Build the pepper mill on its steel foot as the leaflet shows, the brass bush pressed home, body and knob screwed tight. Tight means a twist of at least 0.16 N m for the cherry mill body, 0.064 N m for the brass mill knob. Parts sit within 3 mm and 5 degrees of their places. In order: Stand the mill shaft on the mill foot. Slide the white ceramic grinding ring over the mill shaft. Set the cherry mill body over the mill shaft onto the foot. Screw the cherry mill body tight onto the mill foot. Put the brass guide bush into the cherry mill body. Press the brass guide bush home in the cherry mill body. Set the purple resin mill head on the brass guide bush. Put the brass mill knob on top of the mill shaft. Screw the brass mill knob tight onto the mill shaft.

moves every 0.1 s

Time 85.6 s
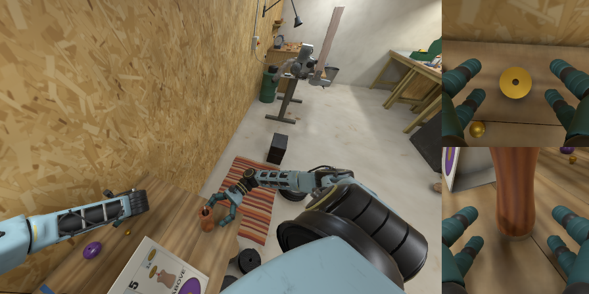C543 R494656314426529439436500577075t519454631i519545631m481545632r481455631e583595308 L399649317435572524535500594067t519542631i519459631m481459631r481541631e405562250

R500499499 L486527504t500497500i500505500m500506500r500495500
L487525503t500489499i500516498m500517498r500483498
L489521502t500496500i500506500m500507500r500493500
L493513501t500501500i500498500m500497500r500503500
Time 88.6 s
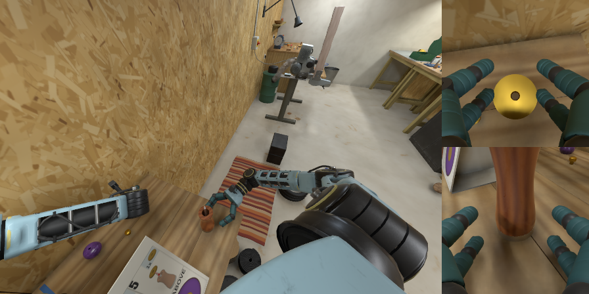C543 R495656314426529439436500577075t519454631i519545631m481545632r481455631e583594308 L411636320443571541558499581043t519529631i519470631m481469631r481531631e402554248

L554462497500523500500e503470500
L553463492500523499500r500492499
L553464487499524499500m500508498r500492498
L554466483499524499500
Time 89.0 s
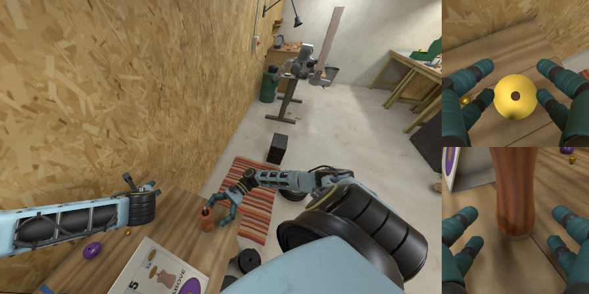C543 R495656314426529439436500577075t519454631i519545631m481545632r481455631e583595308 L429624318456571555578499563043t519529631i519470631m481469631r481531631e402544247

L555468480500524499500r500491498
L556471477500524499500m500509499
L557474475500524500500
L558479474500525500500
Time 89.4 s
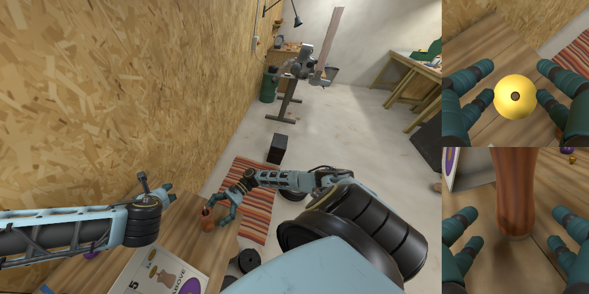C543 R495656314426529439436500577075t519454631i519545631m481545632r481455631e583595308 L449614312474571565592499538043t519529631i519470631m481469631r481531631e403537246

L559483473500525500500r500491499
L560488473500525500500m500510499r500490499
L561494473500524500500e521489513
L558501476499523500500m500510498r500490498e528488515
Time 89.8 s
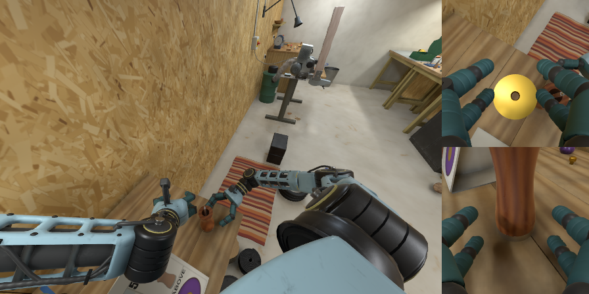C543 R495656314426529439436500577075t519454631i519545631m481545632r481455631e583595308 L469609303493571570599499511043t519529631i519470631m481469631r481531631e409533249

L553506479499521500500m500511498e530489516
L540508485499516500500e526492513
L523505490r500489498
hold
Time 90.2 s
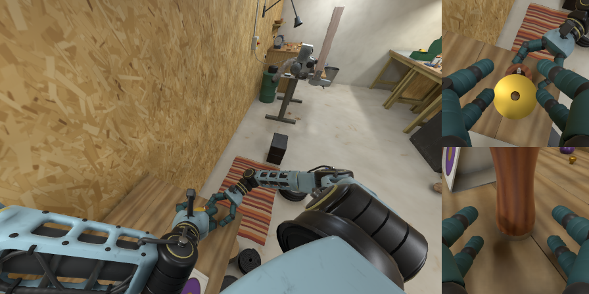C543 R494657314426529439436500577075t519454631i519545631m481545632r481455631e582595308 L484612298506572570600500491043t519529631i519470631m481469631r481531631e417530254

Lm500512497
hold
hold
Lr500488498
hold
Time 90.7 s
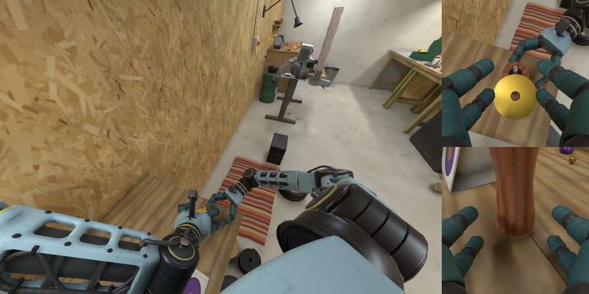C543 R494657314426529439436500577075t519454631i519545631m481545632r481455631e582595308 L485612298507572569600500490043t519529631i519470631m481469631r481531631e418530254

hold
L500499499m500512498
Lm500513497
Lr500487497
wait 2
L501501508499500500500e507493500
L502503519498500500500e513488501
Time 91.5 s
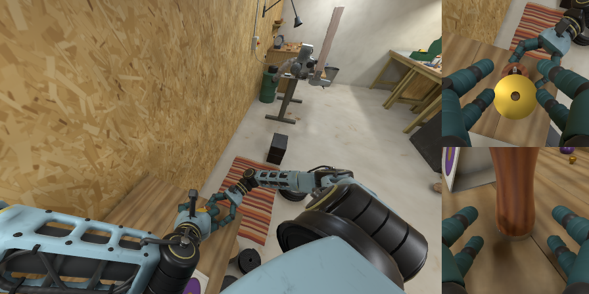C543 R494657314426529439436500577075t519454631i519545631m481545632r481455631e582595308 L485612298507572569600499490043t519529631i519470631m481470631r481531631e418529254

L503504527497500500500m500514497r500486497
L502504528497500500500
L502507520497500500500
L500511511
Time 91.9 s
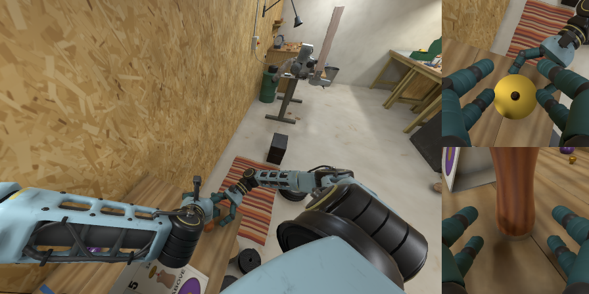C543 R494656314426529439436500577075t519454631i519545631m481545632r481455631e582595308 L486614308507575566600499490043t519529631i519470631m481470631r481531631e422527255

L500513503
L500513500
L500513498m500515497r500485497
L500513498
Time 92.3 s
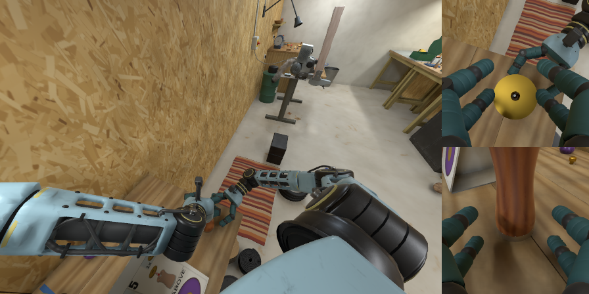C543 R494656314426529439436500577075t519454631i519545631m481545632r481455631e582595308 L486619309507575566600499490043t519529631i519470631m481470631r481531631e424531257

L500515498
L500517498
L500519498
L500519498
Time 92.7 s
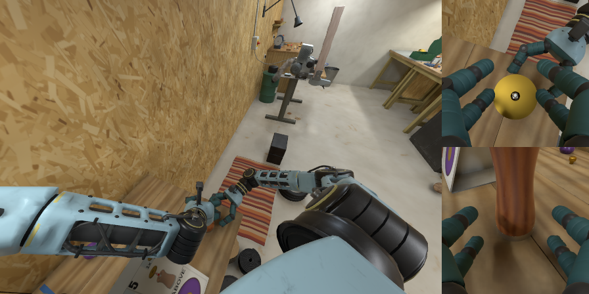C543 R494656314426529439436500577075t519454631i519545631m481545632r481455631e582595308 L486625309507575566600499490043t519529631i519470631m481470631r481530631e425535259

L500517498m500516497r500484497
L499514498
L500509498
hold
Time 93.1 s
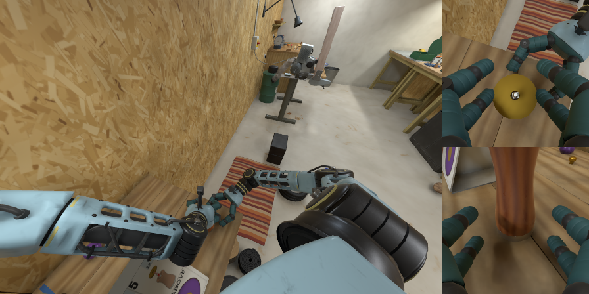C543 R494656314426529439436500577075t519454631i519545631m481545632r481455631e582595308 L486630309507575566600499490043t519529631i519470631m481469631r481530631e426538260

Lr500484496
Lm500517496
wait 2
Lt500506500i500494500m500511497r500490497
Lr500491498
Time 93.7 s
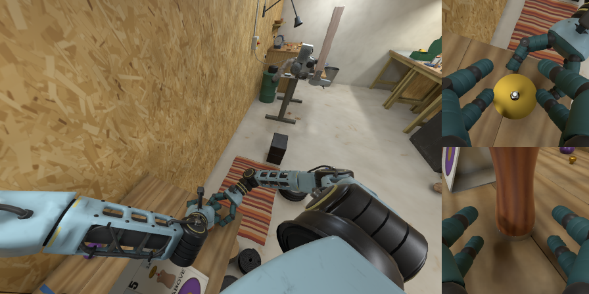C543 R494656314426529439436500577075t519454631i519545631m481545632r481455631e582595308 L486630309507575566600499490047t519532631i519468631m481469631r481530631e426539260

Li500495500m500510498r500492498
Lm500509498r500493498
Lm500508498
Lr500494499
Lm500507499r500495499
Lm500506499
Lm500505500r500496500
Lm500504500r500497500
L500498498501500500500r500498500
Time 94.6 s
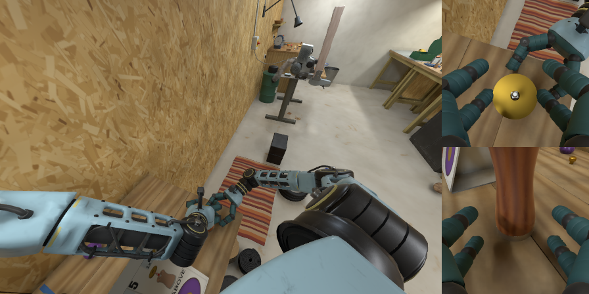C543 R494656314426529439436500577075t519454631i519545631m481545632r481455631e582595308 L486630309507575566600499490054t519535631i519465631m481468631r481531631e426539260

L500493498502500500500m500503500
L500490498503500500500r500499500
L500487498503500500500m500502500r500499500
L500489498503500501500m500501500r500501500
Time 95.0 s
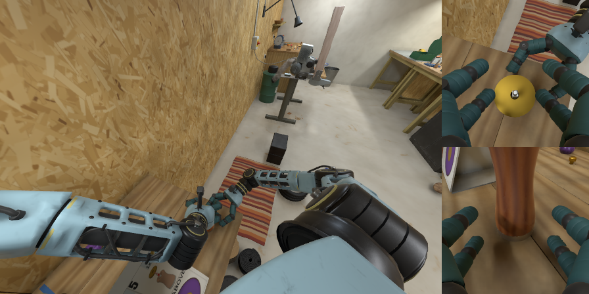C543 R494656314426529439436500577075t519454631i519545631m481545632r481455631e582595308 L486627309507573568600500490054t519535631i519465631m481470631r481531631e426537260

Lm500499500r500502500
L500497499501500500500m500496500r500504500
hold
Lt500488500i500512500m500512500r500488500
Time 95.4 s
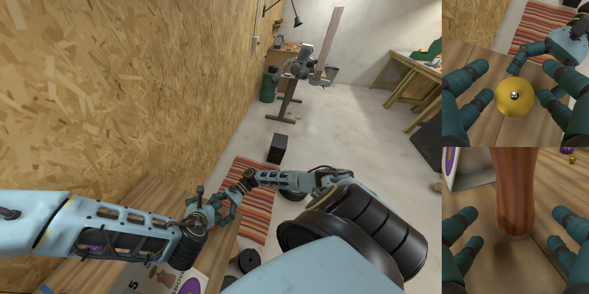C543 R494656314426529439436500577075t519454631i519545631m481545632r481455631e582595308 L486626309507572569600500490053t519535631i519465631m481467631r481534631e425536260

Lm500512500r500488500
Lt500488500i500512500m500512500r500488500
Li500506500r500495500
Lt500494500i500506500m500505500r500495500
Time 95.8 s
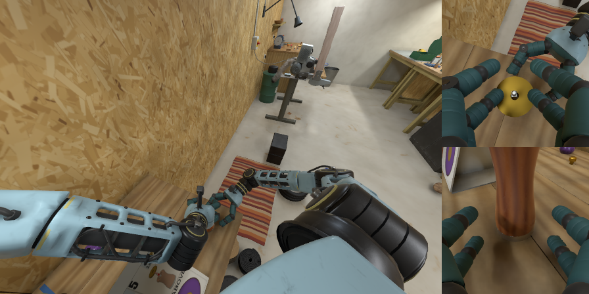C543 R494656314426529439436500577075t519454631i519545631m481545632r481455631e582595308 L486626309507572569600500490028t519522631i519477631m481479631r481522631e425536260

Lt500497499i500505499m500504499r500496499
Lt500488496i500517494m500517494r500483494
Lt500495498i500506498m500506498r500494498
L499502498t500490497i500514495m500514495r500487495
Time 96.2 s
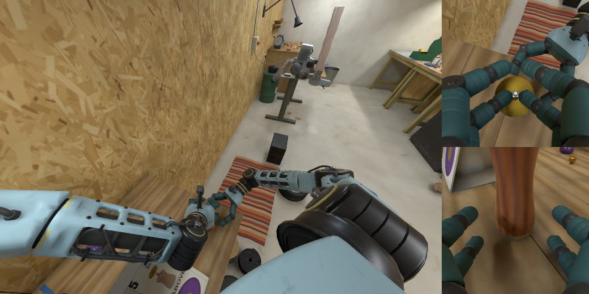C543 R494656314426529439436500577075t519454631i519545631m481545632r481455631e582595308 L486626309507572569600500490009t519513629i519488628m481490628r481511628e425536260

L499506498t500505502i500494503m500492503r500506503
L500510499r500507503
L500512499m500489504r500509504
L500512499m500490503r500509503
